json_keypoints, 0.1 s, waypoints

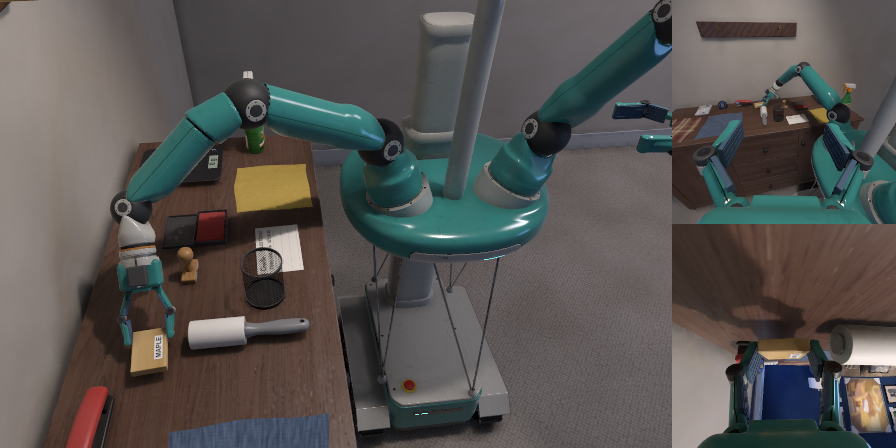R 431 -685 41, 69 7 -72, -14 99 -4, 59. L 398 111 401, -20 -98 -7, -98 20 -6, 96. Camera 1025 -416 804, -74 9 -66, 12 99 0
{"right": {"points": [347.9, -693.6, 127.0, 436.3, -724.0, 42.0, 424.8, -645.6, 39.0]}, "left": {"points": [421.8, 228.7, 409.5, 341.2, 123.2, 397.9, 454.6, 99.6, 404.3]}}

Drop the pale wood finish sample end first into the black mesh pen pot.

{"right": {"points": [353.5, -679.5, 180.9, 433.3, -704.5, 88.4, 415.3, -639.4, 80.3]}, "left": {"points": [420.9, 229.6, 409.7, 340.3, 124.1, 398.1, 453.7, 100.5, 404.6]}}
